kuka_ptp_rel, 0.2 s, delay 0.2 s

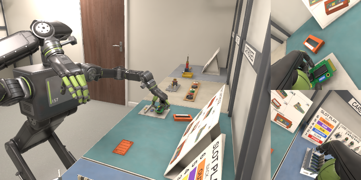R joints 122 48 -76 116 -88 101 -112, 400 -167 307, 0 0 -100, 100 0 0, 96, tips 15 -12 123, 21 106 124, 4 106 125, -13 107 122, -28 104 102. L joints -11 77 14 114 59 -67 34, 429 449 26, -1 0 -100, -98 -18 1, 26, tips 17 -18 107, 16 -76 108, 6 -44 67, -9 -40 59, -21 -40 53. Torso joints 320. Base. Camera 908 -569 538, -52 79 -33, 84 55 1

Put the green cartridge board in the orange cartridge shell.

L: PTP_REL {A1 6.22, A2 4.20, A3 -7.49, A4 4.76, A5 0.03, A6 -0.49, A7 7.64}
L: GRIP(11.5)
L: SET_middle({middle_x 0.0, middle_y 0.0, middle_z -1.4})
L: SET_little({little_x -0.1, little_y -0.4, little_z -1.1})
